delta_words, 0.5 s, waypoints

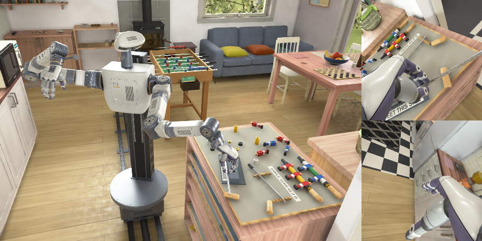R -630 576 1295, 0 100 0, -18 0 -98, 96, tips 15 -12 123, 21 106 124, 4 106 125, -13 107 122, -28 104 102. L 227 800 959, -7 99 -11, -100 -6 7, 3, tips 16 -37 124, 24 -55 126, 7 -55 125, -10 -42 56, -22 -42 51. Base. Camera 932, 1 49 87, 100 -2 0

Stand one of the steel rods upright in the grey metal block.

R right 1 down 1 L right 40 up 10 away 70 tipnear 7 ccw 4 close 3t502488496i499506498m499506497r500501501l500500500 B500500500
